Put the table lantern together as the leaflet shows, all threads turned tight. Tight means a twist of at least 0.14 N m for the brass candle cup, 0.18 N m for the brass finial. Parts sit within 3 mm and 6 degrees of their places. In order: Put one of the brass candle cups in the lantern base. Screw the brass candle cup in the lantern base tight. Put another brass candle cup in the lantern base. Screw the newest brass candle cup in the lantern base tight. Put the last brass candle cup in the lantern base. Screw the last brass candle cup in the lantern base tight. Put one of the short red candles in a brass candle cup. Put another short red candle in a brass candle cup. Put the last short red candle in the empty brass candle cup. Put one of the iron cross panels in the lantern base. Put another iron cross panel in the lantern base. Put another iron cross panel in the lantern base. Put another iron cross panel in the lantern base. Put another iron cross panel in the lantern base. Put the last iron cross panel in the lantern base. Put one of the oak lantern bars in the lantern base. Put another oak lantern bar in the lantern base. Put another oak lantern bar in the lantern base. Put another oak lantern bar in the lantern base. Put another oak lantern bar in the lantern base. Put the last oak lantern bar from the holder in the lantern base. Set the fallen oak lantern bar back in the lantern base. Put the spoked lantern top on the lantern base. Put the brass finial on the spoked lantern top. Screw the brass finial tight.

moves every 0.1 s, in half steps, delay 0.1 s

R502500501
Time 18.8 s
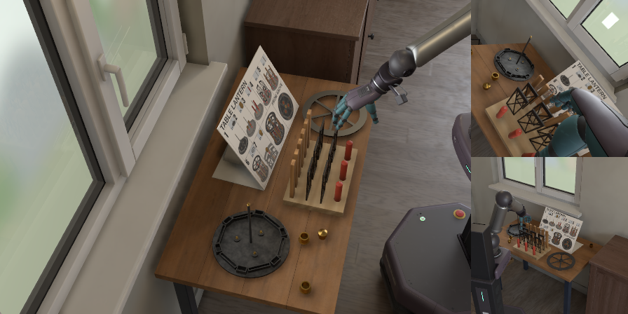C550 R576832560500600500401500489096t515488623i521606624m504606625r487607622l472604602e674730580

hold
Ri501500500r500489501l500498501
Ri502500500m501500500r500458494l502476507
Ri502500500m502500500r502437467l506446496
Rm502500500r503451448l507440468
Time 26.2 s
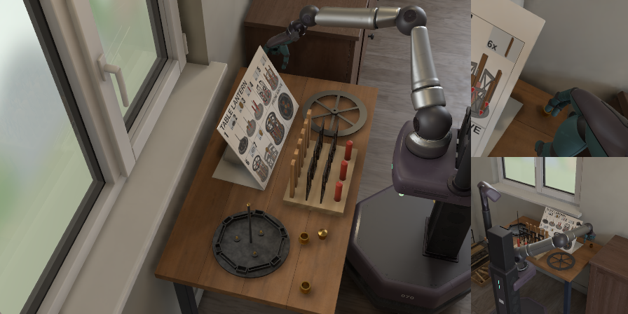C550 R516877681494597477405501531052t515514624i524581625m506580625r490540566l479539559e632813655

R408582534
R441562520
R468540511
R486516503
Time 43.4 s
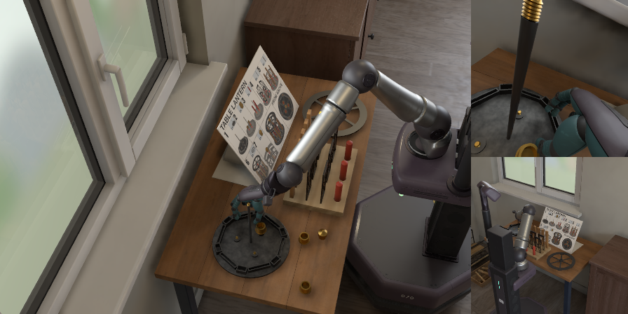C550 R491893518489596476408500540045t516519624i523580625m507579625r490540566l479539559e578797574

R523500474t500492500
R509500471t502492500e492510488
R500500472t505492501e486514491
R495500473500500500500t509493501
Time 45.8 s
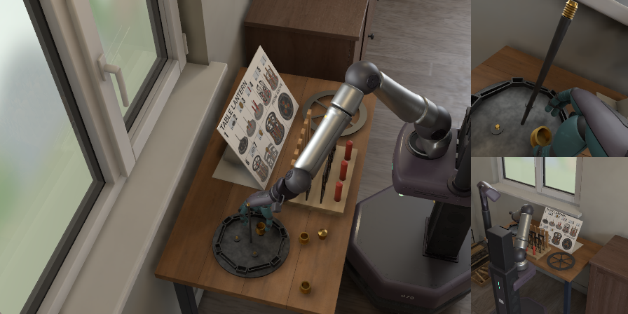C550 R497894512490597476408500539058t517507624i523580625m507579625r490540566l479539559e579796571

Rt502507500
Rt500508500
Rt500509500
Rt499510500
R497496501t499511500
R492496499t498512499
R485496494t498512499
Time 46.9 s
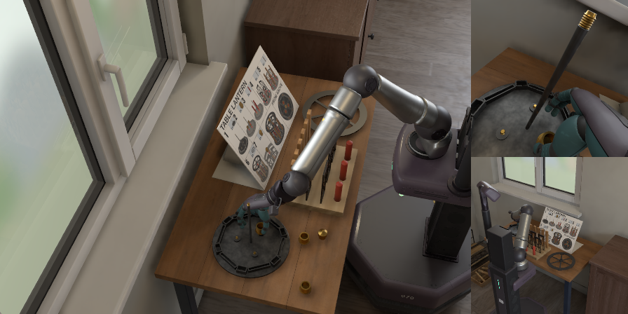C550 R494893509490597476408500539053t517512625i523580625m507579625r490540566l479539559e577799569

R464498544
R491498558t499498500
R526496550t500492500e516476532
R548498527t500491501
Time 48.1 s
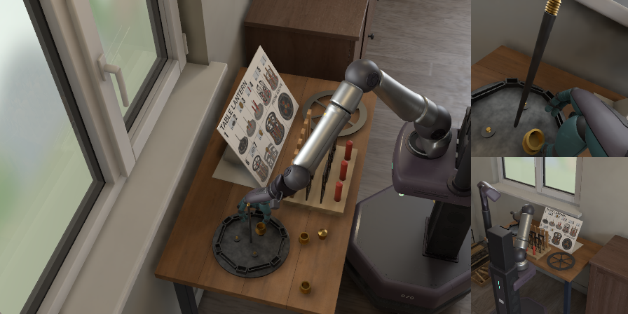C550 R496893515490597477408500540052t505513623i523580625m507579625r490540566l479539559e579796572

R486498469t516503502
R476498472t513508501
R461500490t507509500
R453498512t499506500
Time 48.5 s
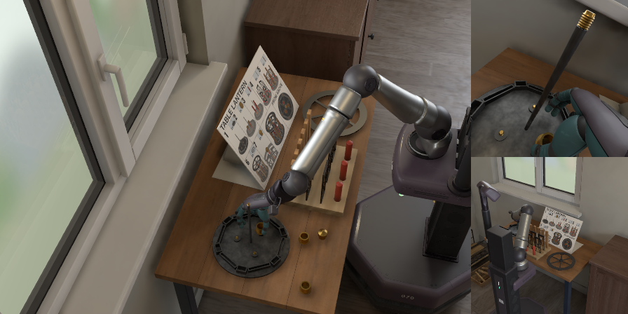C550 R493894509490597476408500539056t521508625i523580625m507579625r490540566l479539559e577799569

R465498540t494503500
R491498557t493502500e502494535
R524498550
R547498529
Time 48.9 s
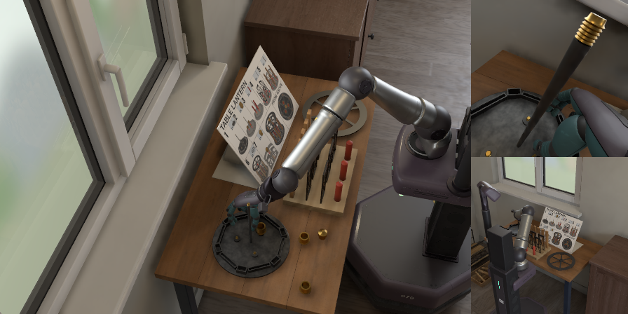C550 R487894514490597477408500540050t517514625i523580625m507579625r490540566l479539559e575801572

R550498504t498499500
R542500490
R529500479t499493500
R516498474t502492500
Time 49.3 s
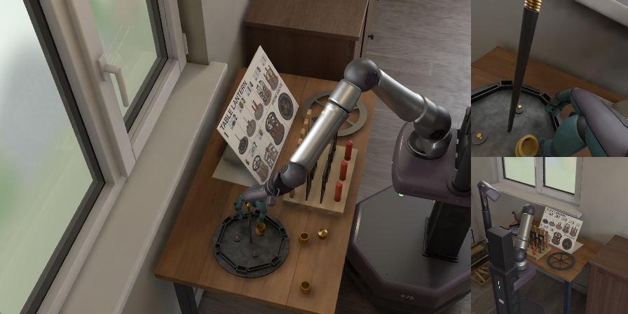C550 R494894518489597476408499540045t513520624i523580625m507579625r490540566l479539559e579796574

R504498472t504491500
R497498473t507491501
R495498473t511493501
R494498472t514498501
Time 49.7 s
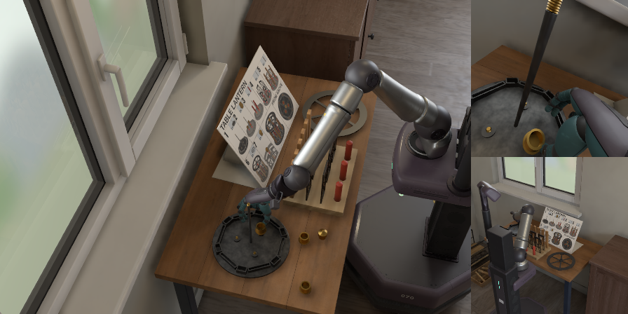C550 R496894515490597477408500539053t505511623i523580625m507579625r490540566l479539559e579796572

R486498469t515504501
R476498474t512509501
R461498490t506510500
R453498512t499507500
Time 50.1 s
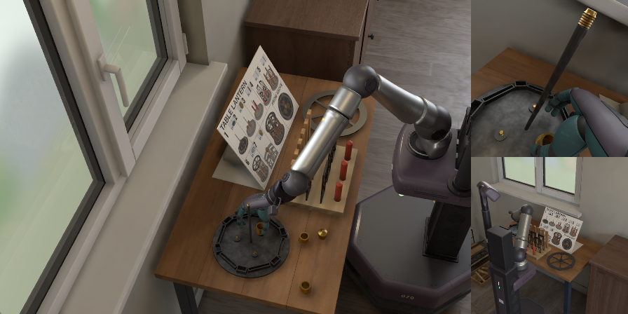C550 R493894509490597476408500539056t520509624i523580625m507579625r490540566l479539559e577799569

R465498540t494503500e484512524
R491498558t493500500e499494536
R526498550
R548498527
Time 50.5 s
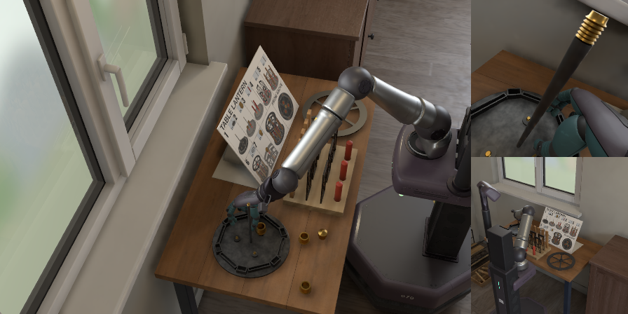C550 R487894514490597477408500540050t517515624i523580625m507579625r490540566l479539559e574801572

R550498504
R542500490
R527500480
R517500472t502493501
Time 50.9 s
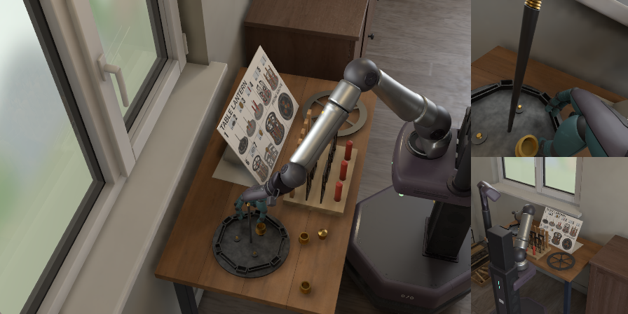C550 R494894518489597477408499540045t513519624i523580625m507579625r490540566l479539559e578796574

R509498469t504492501
R508498469t507491501
Rt511491501
Rt514495501
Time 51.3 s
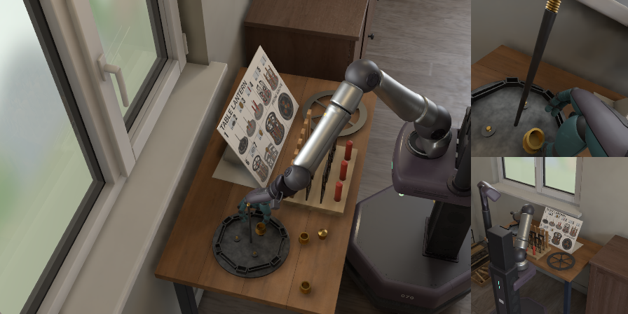C550 R496894515490597477408500540050t506514623i523580625m507579625r490540566l479539559e579796572

R498498493t513501501
Rt508504500
Rt503506500
Rt501507500
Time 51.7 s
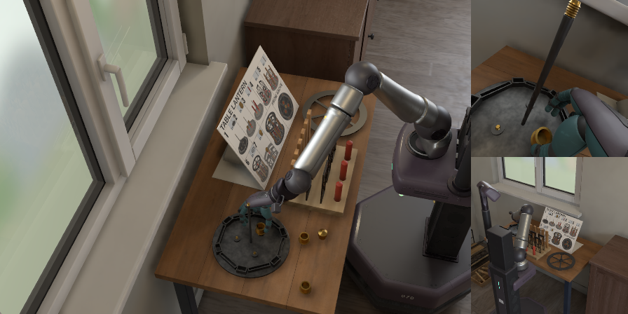C550 R496894512490597476408500539058t520507625i523580625m507579625r490540566l479539559e578796571

Rt499508500
Rt498509500
Rt497510500
R497498501t497511500
R492498499t497512499
R485498494t497513499
R478498485t497513499
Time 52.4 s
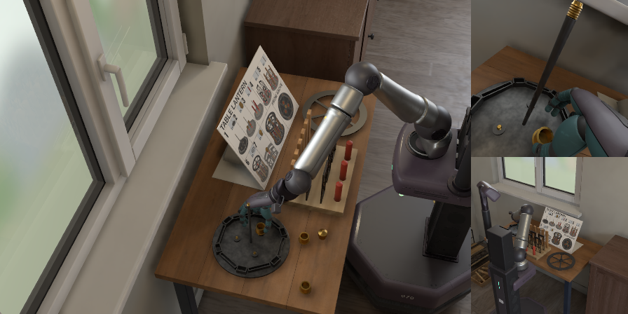C550 R496894511490597476408500539055t517509625i523580625m507579625r490540566l479539559e578797570

R467498485t498515499
R453498499t497515499
R450498524t497513499
R470498551t496507499e491508531
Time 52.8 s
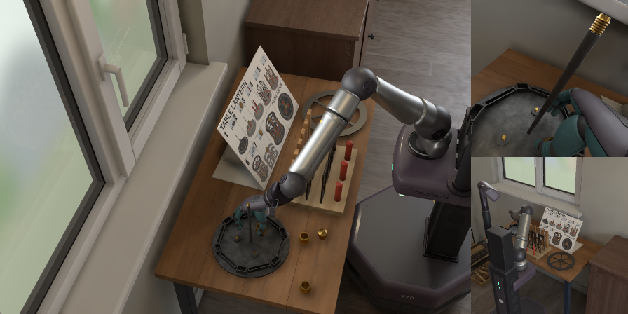C550 R491894508490597476408500540047t517518624i523580625m507579625r490540566l479539559e575800569

R502498556t499497500
R533496543t501491501
R549498518t501491501
R547498501
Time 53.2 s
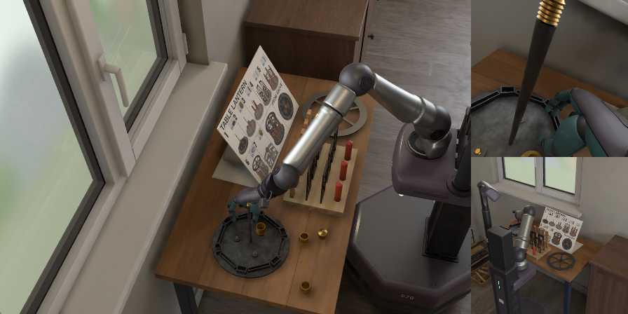C550 R489894517489597476408500540044t514520624i523580625m507579625r490540566l479539559e576799574

R536500490t501496500
R523500479t501493500
R515498472t502492500
R508498469t505491501
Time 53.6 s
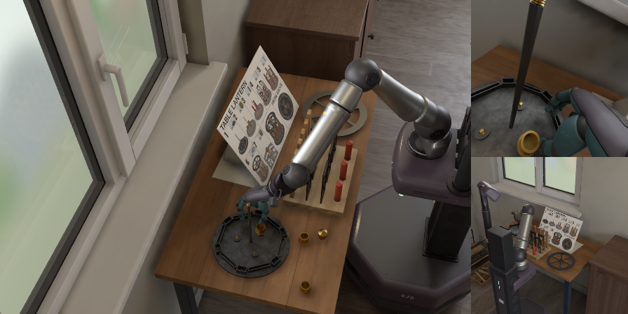C550 R495894517489597477408499540045t512520624i523580625m507579625r490540566l479539559e579796573

R505498470t508492501
Rt512494501
Rt514500501
Rt511504501
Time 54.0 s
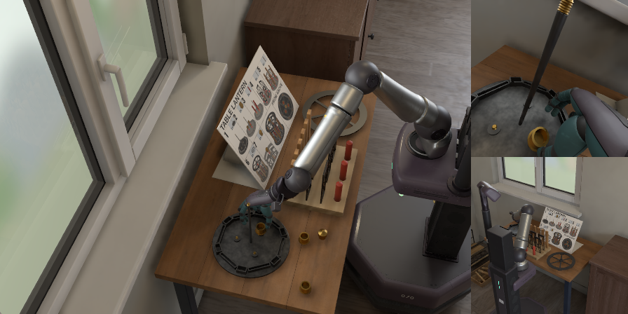C550 R497894513490597476408500539058t511507624i523580625m507579625r490540566l479539559e579796571

Rt506506500
R501498503t502507500
Rt500509500
Rt499509500
Rt498510500
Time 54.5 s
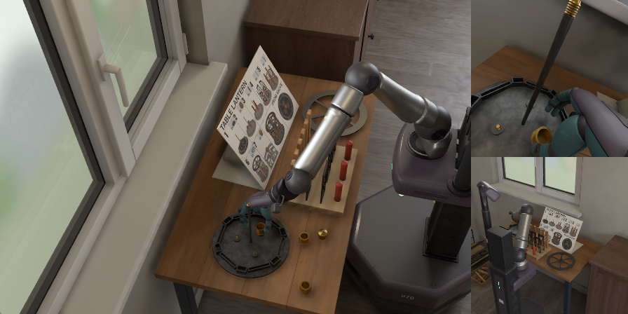C550 R497894512490597476408500539056t520509625i523580625m507579625r490540566l479539559e579796571

R495498496t497511499
R489498479t497512499
R491498469t497512499
R509498478t498512499
R528498500t498509499
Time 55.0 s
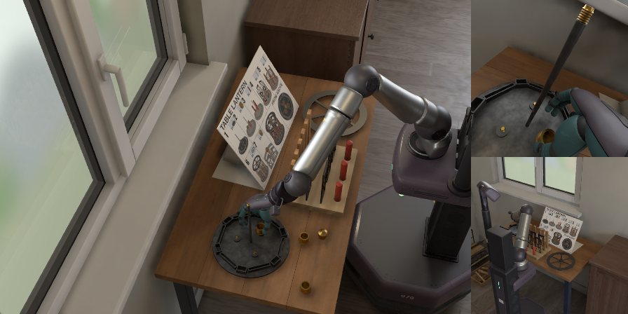C550 R495894509490597476408500540051t517514624i523580625m507579625r490540566l479539559e577798569

R538496529t498504500e518476520
R529498547t498501500
R506498552t498499500
R485500535t498499500
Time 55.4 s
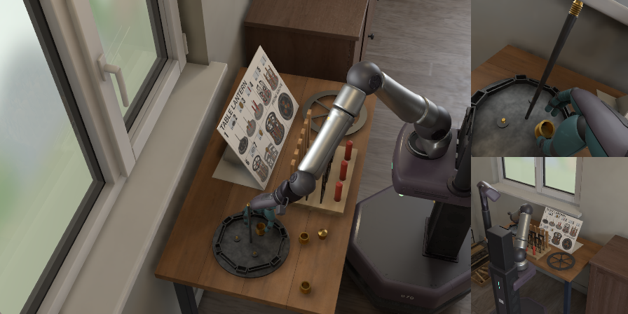C550 R500894511489597476408499540045t515520624i523580625m507579625r490540566l479539559e580795571

R469498503t499498500
R465498474t500497500
R475498452t503499500
R493500446t509503501
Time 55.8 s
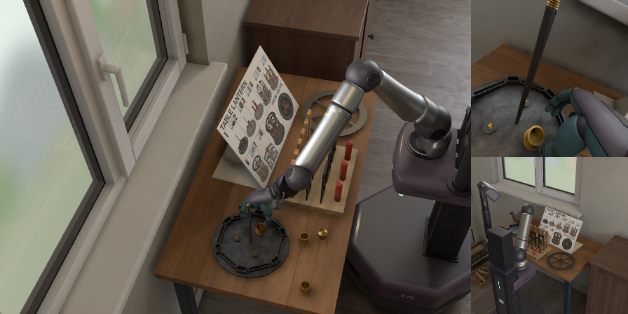C550 R496894514490597477408500540052t507513623i523580625m507579625r490540566l479539559e579796572

R516500457t514508502
R530498490t516512502
R539496528t505505500
R529496547t500499500
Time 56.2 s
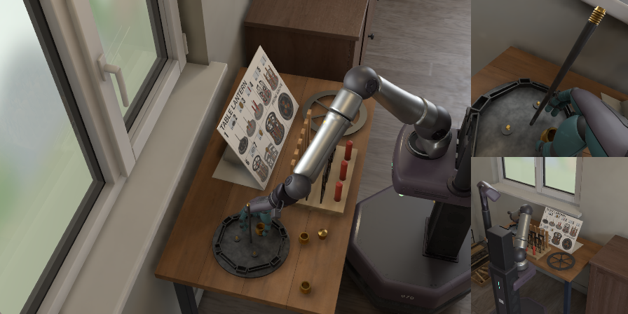C550 R497894508490597476408500539049t516516625i523580625m507579625r490540566l479539559e578797568

R506498552t497498500e508488531
R485500535
R469498503t499499500
R468498473
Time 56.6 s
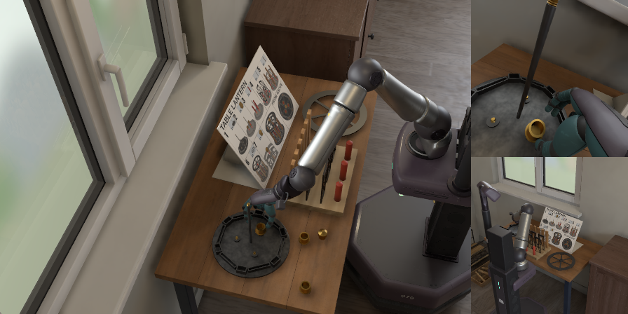C550 R499894515489597476408499540049t516515625i523580625m507579625r490540566l479539559e580794573

R475498452
R492498448t507506500
R513500464t510512500
R532498495t507512500
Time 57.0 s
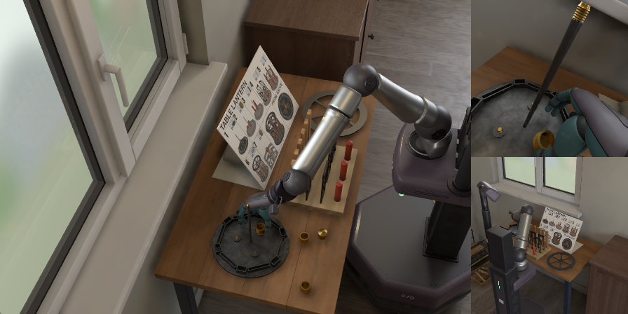C550 R495894509490597476408500539058t511507624i523580625m507579625r490540566l479539559e577798570

R541498528t501503500
R529496547t499499500
R506498552t498497500
R485498535
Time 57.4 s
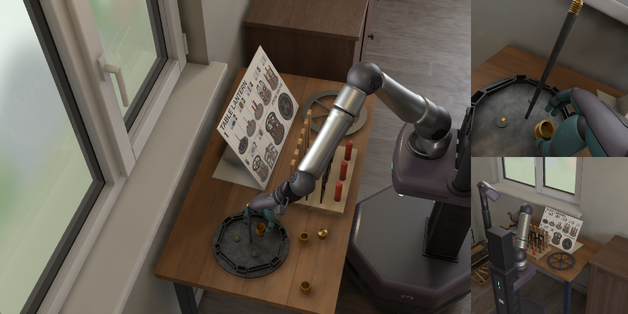C550 R500894512489597476408499540048t516516624i523580625m507579625r490540566l479539559e580795570

R469498503
R468500473e471530491
R476498450
R492500448t507506501
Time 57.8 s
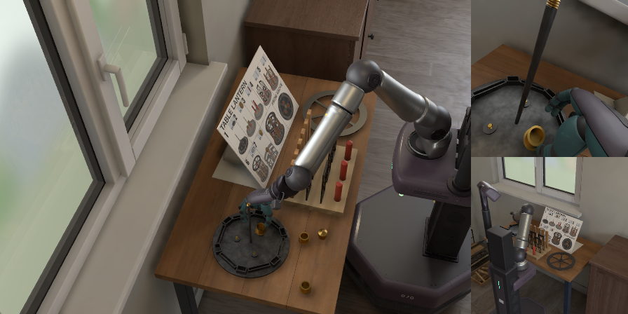C550 R496894514490597477408500540055t509509624i523580625m507579625r490540566l479539559e579796572

R513500464t511511501
R532498495t507511500
R541496528t501503500
R529496547t498499500
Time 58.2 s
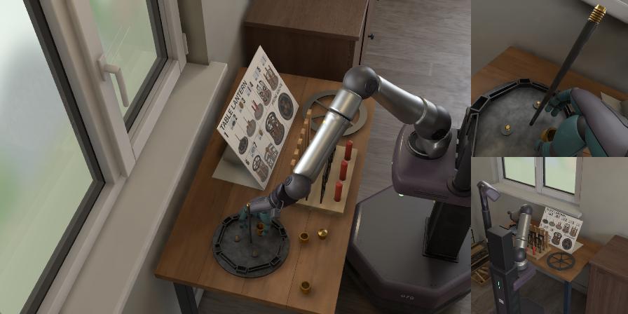C550 R497895508490597476408500540049t517516624i523580625m507579625r490540566l479539559e578798569

R506498552
R485500535
R469500503
R466498472
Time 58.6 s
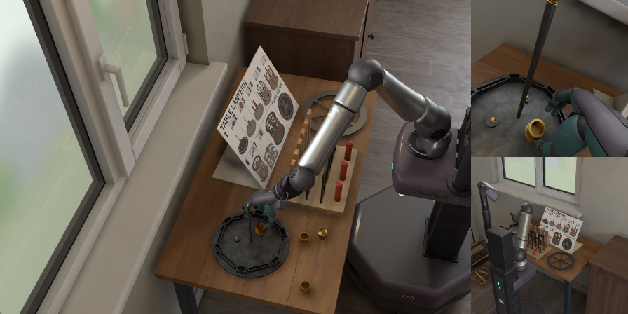C550 R499894515489597476408499540050t515515624i523580625m507579625r490540566l479539559e580794572

R476498450
R492498448t507506501
R513500464t511511501e496508483
R532498495t508511500
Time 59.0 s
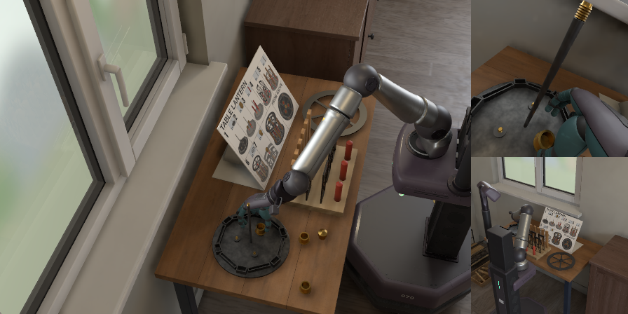C550 R495894509490597476408500539057t511507624i523580625m507579625r490540566l479539559e577798569

R541496528t502503500
R529496547t499499500
R506498552t497498500
R485500535
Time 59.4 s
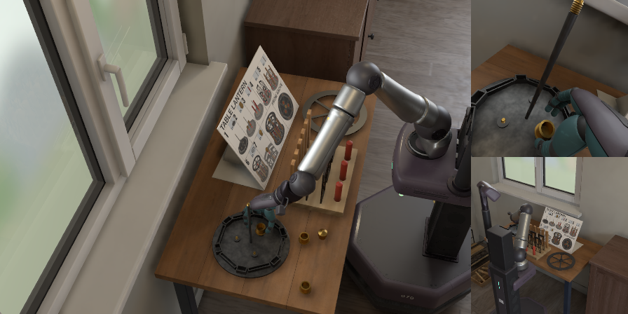C550 R500894511489597476408499540049t517516624i523580625m507579625r490540566l479539559e580795570

R468500505t499499500
R468498473
R475498452
R492498448t507506501
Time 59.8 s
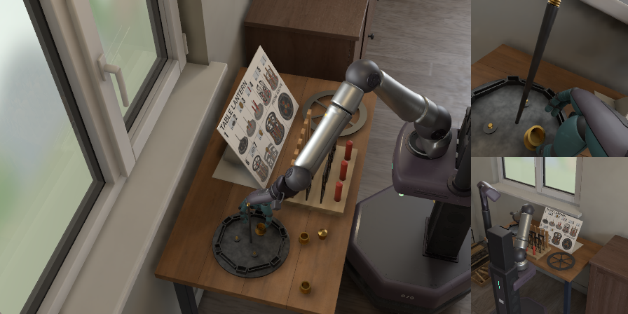C550 R496894514490597477408500540056t509509624i523580625m507579625r490540566l479539559e578796572

R515500461t514510501
R530498490t513513501
R539498528t504505500e520476516
R529496547t499499500
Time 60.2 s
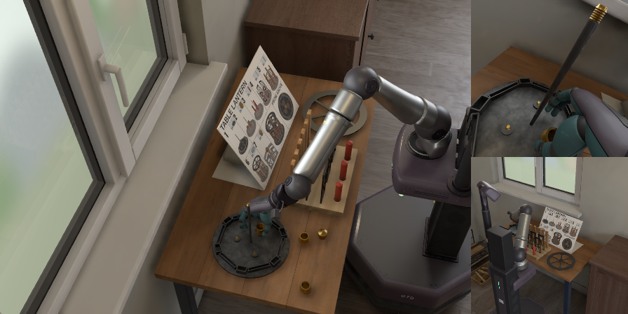C550 R497895508490597476408500539049t517516624i523580625m507579625r490540566l479539559e578797568

R506498552t497498500
R485498535t497498500
R469498503
R468498473
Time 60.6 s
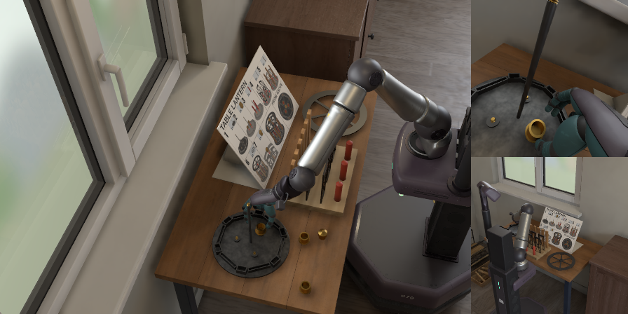C550 R499894515489597476408499540049t516515624i523580625m507579625r490540566l479539559e580794572

R475498452
R496498454t507506500
R526500476t514510501
R544500504t513513501
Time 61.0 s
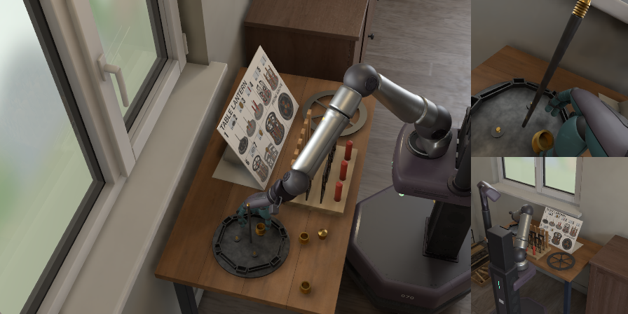C550 R495895510490597476408500539059t507505623i523580625m507579625r490540566l479539559e577798569

R539500517t503505500
Rt498500500
Rt497498500
Rt498498500
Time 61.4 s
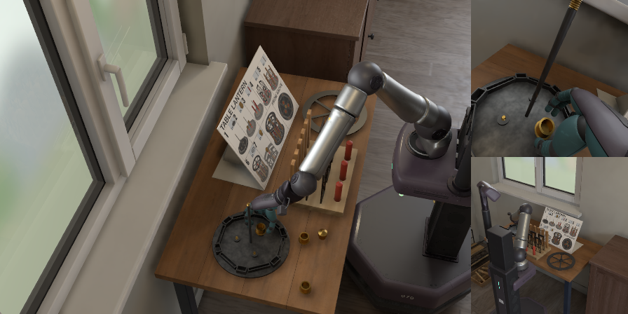C550 R501895510489597476408499540048t517517624i523580625m507579625r490540566l479539559e580795569

hold
hold
R492494503
R481492504
R471492491e480522503
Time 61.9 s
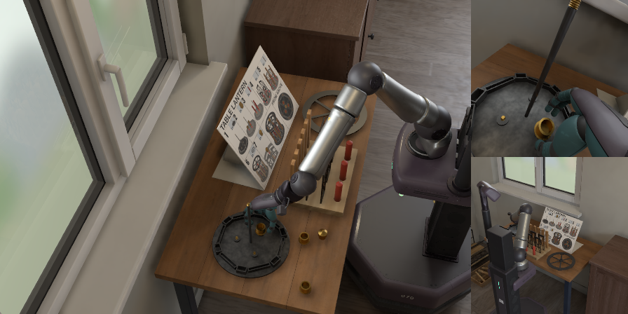C550 R500895511489597476408500540050t516515624i523580625m507579625r490540566l479539559e580795569

R471496476
R492496476500500500500
R518498492t500501500
R535496520
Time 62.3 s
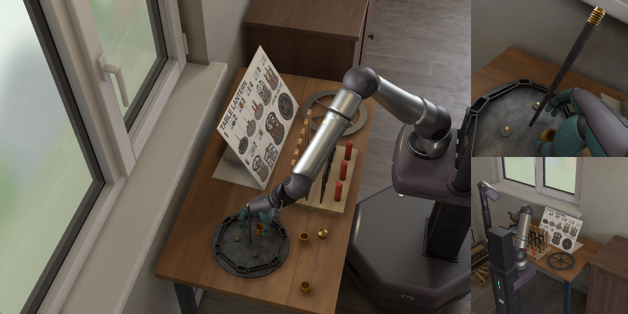C550 R496894507490597477408500540051t515514624i523580625m507579625r490540566l479539559e577798569

R532498544
R512498552
R490498543
R472498513
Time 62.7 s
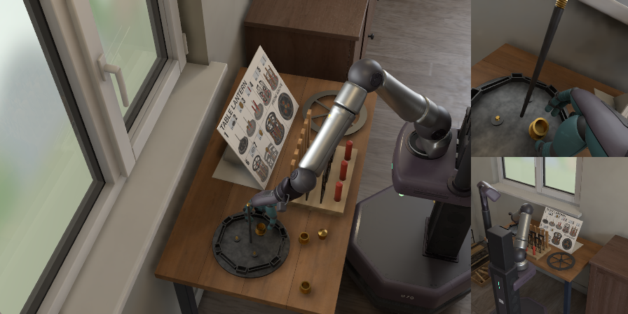C550 R500894514489597476408500540051t515514624i523580625m507579625r490540566l479539559e581794571

R466500483
R474500456
R486498446
R507498458t511509501
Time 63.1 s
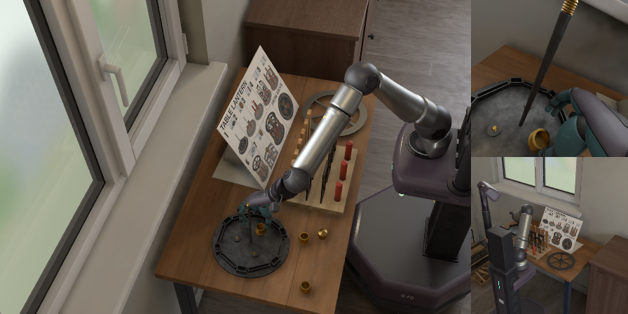C550 R495894512490597477408500539059t505506623i523580625m507579625r490540566l479539559e578797571

R528498483t511512501
R539498521t503505500e518478513
R535496543t499500500
R512498552
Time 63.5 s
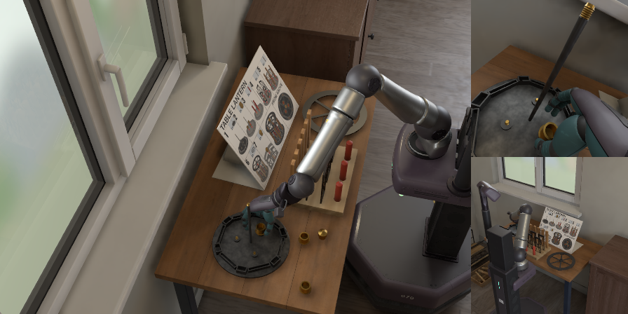C550 R499894509490597477408500540048t517516624i523580625m507579625r490540566l479539559e579796568

R491498541t498498500
R472498513
R466498483
R473498458
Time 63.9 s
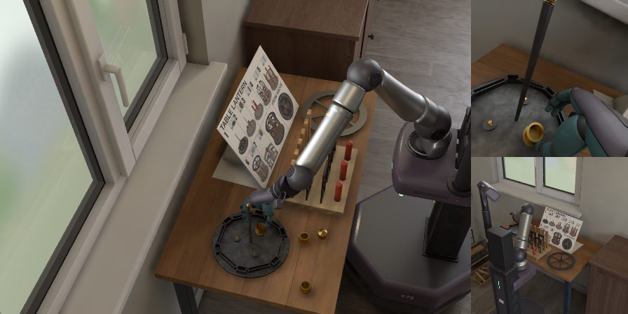C550 R497894515490597476408500540053t513512624i523580625m507579625r490540566l479539559e580795572

R488498448t505505500
R517500468t511509501
R540500496t513512501
R543500516t504506500
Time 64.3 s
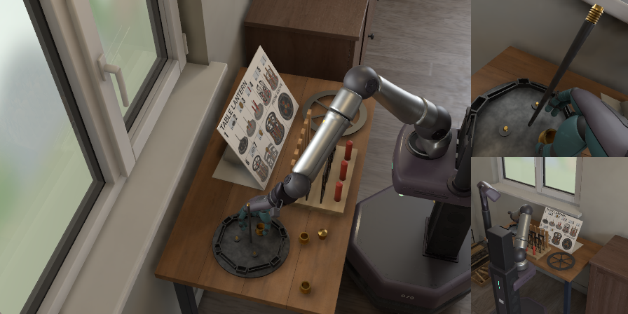C550 R496895508490597477408500539051t515513624i523580625m507579625r490540566l479539559e577798568

Rt499500500
hold
Rt498498500
hold
hold
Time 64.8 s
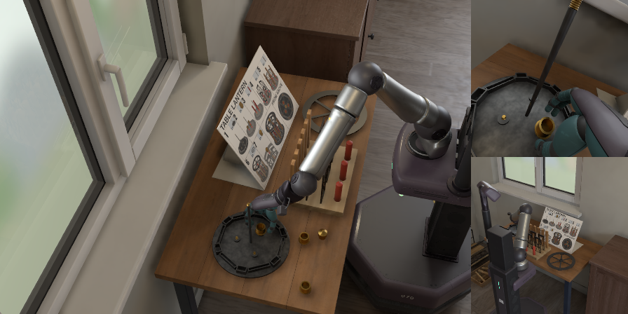C550 R501895510490597476408500540050t515515624i523580625m507579625r490540566l479539559e580795569

hold
Rt500505500i500495500m500495500
R503498503500502500500
Ri500495500m500495500
R504498501500504500500t499504500i500495500m500495500
R502498501500504500500i500495500m500495500
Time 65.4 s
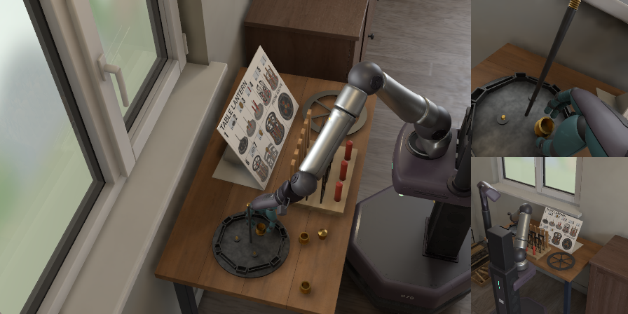C550 R501895510490597477409500540041t516519624i523575625m507574625r490540566l479539559e580795569

R502498501500506500500t500504500i500495500m500495500
R502498501t500504500i500495500m500495500
Rt500504500i500495500m500495500
Rt500504500i500495500m500495500
